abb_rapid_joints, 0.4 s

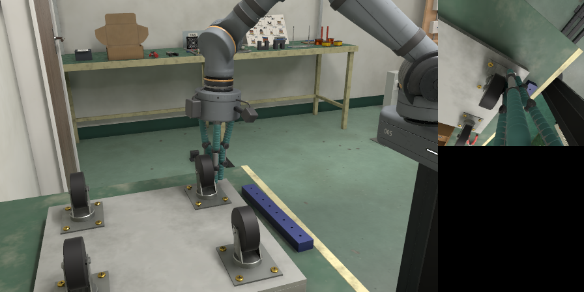R joints -38 72 40 94 -7 50 -36, 542 -120 837, 8 3 -100, -26 -96 -5, 16. Torso joints 695. Base. Camera 754 651 1215, -26 -90 -36, -96 29 -2
MoveAbsJ [-37.9,72.0,40.1,94.0,-7.2,50.3,-36.5], vmax, fine, tool0;
g_MoveTo 15.7;
Set_torso [694.5];
Set_base [0.0,0.0,0.0];

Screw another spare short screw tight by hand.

MoveAbsJ [-39.0,73.3,34.1,93.4,-10.2,57.0,-5.8], vmax, fine, tool0;
g_MoveTo 19.8;
Set_base [0.0,-0.1,0.0];
